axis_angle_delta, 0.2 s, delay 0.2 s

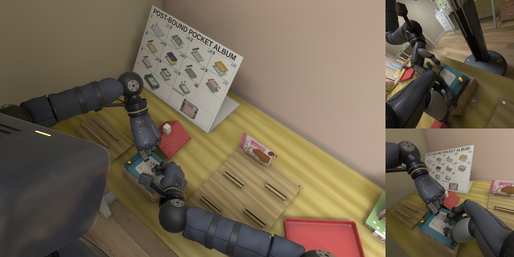R 404 103 90, 8 70 -71, 100 -9 2, 9, tips 15 35 124, 23 58 126, 6 60 126, -10 40 66, -21 39 60. L 462 178 66, -1 0 -100, 64 77 0, 0, tips 24 -45 100, 19 -55 107, 6 -45 63, -10 -43 56, -22 -42 51. Base. Camera 61 -177 896, 54 26 -80, 45 -89 2

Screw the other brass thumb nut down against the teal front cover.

right position: 0.1 0.0 -0.5; rotation: -0.13 0.97 -0.20 0.7; gripper: 0.9; thumb: 0.0 0.0 0.0; index: 0.0 0.0 -0.1; middle: 0.0 0.0 0.1; ring: 0.0 0.0 0.0; little: 0.0 0.0 0.0
left position: 0.6 0.1 0.1; rotation: 0.02 0.00 1.00 4.0; gripper: 1.2; thumb: -0.5 1.8 0.6; index: -0.2 -1.2 0.1; middle: 0.0 0.0 0.9; ring: 0.0 0.2 0.9; little: 0.1 0.2 0.7
base: 0.0 0.0 0.0
